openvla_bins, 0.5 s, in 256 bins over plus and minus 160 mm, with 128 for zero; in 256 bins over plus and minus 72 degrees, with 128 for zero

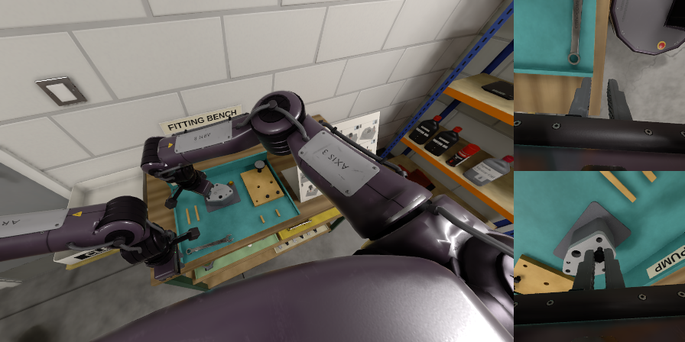R -195 84 656, 11 42 90, -92 -31 25, 11. L -239 279 530, 0 61 79, 37 74 -56, 20. Base. Camera 1489, 0 -61 -79

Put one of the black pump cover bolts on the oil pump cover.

129 131 132 128 127 126 0 128 128 128 128 128 128 46 128 128 128
